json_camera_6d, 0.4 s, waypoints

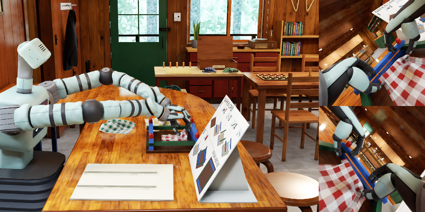R 106 113 1818, 38 87 31, 89 -44 15, 28, tips 13 19 104, 18 60 105, 3 60 105. L 110 88 1926, 30 95 -2, -91 30 30, 26, tips 13 -20 104, 18 -58 105, 3 -59 105. Base. Camera 1626, 0 -97 -24
{"right": {"position": [0.106, 0.113, 1.818], "rotation": [-0.271, -0.221, 0.937, 0.886, -0.439, 0.153], "gripper": 0.028, "thumb": [0.013, 0.019, 0.104], "index": [0.018, 0.060, 0.105], "middle": [0.003, 0.060, 0.105]}, "left": {"position": [0.110, 0.088, 1.926], "rotation": [-0.297, 0.072, -0.952, -0.905, 0.297, 0.304], "gripper": 0.026, "thumb": [0.013, -0.020, 0.104], "index": [0.018, -0.058, 0.105], "middle": [0.003, -0.059, 0.105]}, "base": [0.000, 0.000, 0.000]}

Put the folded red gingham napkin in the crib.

{"right": {"position": [0.077, 0.078, 1.797], "rotation": [-0.287, -0.230, 0.930, 0.918, -0.342, 0.199], "gripper": 0.028, "thumb": [0.013, 0.019, 0.104], "index": [0.017, 0.060, 0.105], "middle": [0.003, 0.060, 0.105]}, "left": {"position": [0.090, 0.065, 1.927], "rotation": [-0.262, 0.116, -0.958, -0.949, 0.152, 0.277], "gripper": 0.026, "thumb": [0.013, -0.020, 0.104], "index": [0.018, -0.059, 0.105], "middle": [0.004, -0.059, 0.105]}, "base": [0.000, 0.000, 0.000]}
